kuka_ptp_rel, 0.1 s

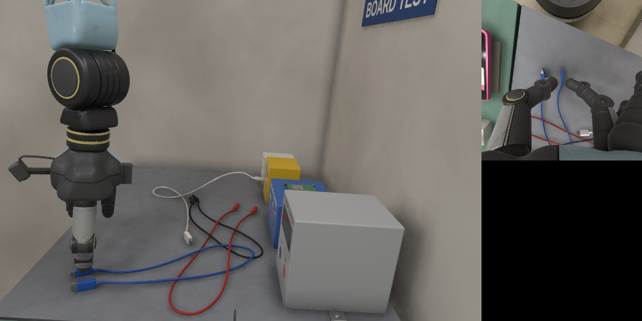R joints 12 52 -10 123 -138 -12 45, 514 -177 46, -6 2 -100, 28 96 0, 13, tips 0 -19 176, 30 124 157, 0 17 178, -30 125 157. Torso joints 682. Camera 413 -744 378, 55 79 -29, 83 -55 7

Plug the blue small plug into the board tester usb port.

PTP_REL {A1 0.34, A2 0.43, A3 0.46, A4 -0.19, A5 -0.47, A6 0.45, A7 -1.05}
GRIP(13.1)
